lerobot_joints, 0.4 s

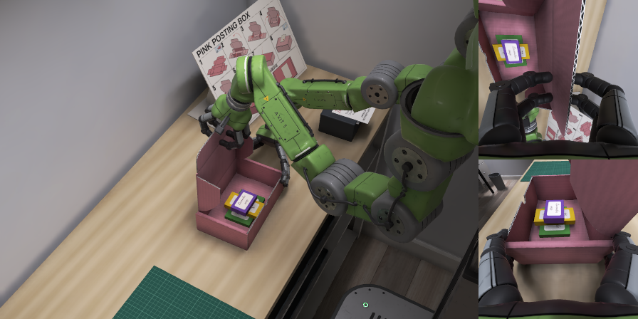R joints 4 12 40 13 94 -103 7, 518 -8 51, -6 88 -47, 100 7 0, 126, tips 19 -80 142, 18 81 141, -18 82 141, -18 -82 142. L joints -17 1 51 73 41 -133 -114, 584 81 238, 36 2 -93, 93 7 36, 15, tips 18 15 130, 18 -16 130, -18 -16 130, -18 15 130. Torso joints 783. Base. Camera 13 943 1287, 34 -58 -74, -86 -51 0
{"right_j1.pos": 3.9, "right_j2.pos": 12.1, "right_j3.pos": 39.9, "right_j4.pos": 13.4, "right_j5.pos": 93.5, "right_j6.pos": -102.7, "right_j7.pos": 6.7, "right_grip.pos": 100, "right_thumb_x.pos": 19.2, "right_thumb_y.pos": -79.8, "right_thumb_z.pos": 142.4, "right_index_x.pos": 18.4, "right_index_y.pos": 81.0, "right_index_z.pos": 141.5, "right_middle_x.pos": -18.4, "right_middle_y.pos": 82.0, "right_middle_z.pos": 141.1, "right_ring_x.pos": -18.4, "right_ring_y.pos": -81.7, "right_ring_z.pos": 141.5, "left_j1.pos": -16.5, "left_j2.pos": 1.2, "left_j3.pos": 51.4, "left_j4.pos": 72.6, "left_j5.pos": 41.5, "left_j6.pos": -132.8, "left_j7.pos": -113.8, "left_grip.pos": 12, "left_thumb_x.pos": 18.4, "left_thumb_y.pos": 15.4, "left_thumb_z.pos": 130.1, "left_index_x.pos": 18.4, "left_index_y.pos": -15.6, "left_index_z.pos": 129.8, "left_middle_x.pos": -18.4, "left_middle_y.pos": -15.5, "left_middle_z.pos": 130.0, "left_ring_x.pos": -18.4, "left_ring_y.pos": 15.5, "left_ring_z.pos": 129.8, "t1.pos": 782.6, "forward.pos": 0.0, "left.pos": 0.0, "turn_left.pos": 0.0}

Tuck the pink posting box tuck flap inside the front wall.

{"right_j1.pos": 3.8, "right_j2.pos": 12.6, "right_j3.pos": 39.1, "right_j4.pos": 13.2, "right_j5.pos": 93.6, "right_j6.pos": -102.4, "right_j7.pos": 6.3, "right_grip.pos": 100, "right_thumb_x.pos": 18.2, "right_thumb_y.pos": -57.8, "right_thumb_z.pos": 149.5, "right_index_x.pos": 18.4, "right_index_y.pos": 46.0, "right_index_z.pos": 151.4, "right_middle_x.pos": -18.4, "right_middle_y.pos": 44.6, "right_middle_z.pos": 150.6, "right_ring_x.pos": -18.4, "right_ring_y.pos": -41.7, "right_ring_z.pos": 151.5, "left_j1.pos": -20.5, "left_j2.pos": -9.5, "left_j3.pos": 36.9, "left_j4.pos": 93.4, "left_j5.pos": 11.6, "left_j6.pos": -95.3, "left_j7.pos": -130.0, "left_grip.pos": 4, "left_thumb_x.pos": 18.4, "left_thumb_y.pos": 10.8, "left_thumb_z.pos": 128.1, "left_index_x.pos": 18.4, "left_index_y.pos": -6.5, "left_index_z.pos": 126.6, "left_middle_x.pos": -18.4, "left_middle_y.pos": -6.3, "left_middle_z.pos": 126.8, "left_ring_x.pos": -18.4, "left_ring_y.pos": 6.4, "left_ring_z.pos": 126.5, "t1.pos": 782.5, "forward.pos": 0.0, "left.pos": 0.0, "turn_left.pos": 0.0}
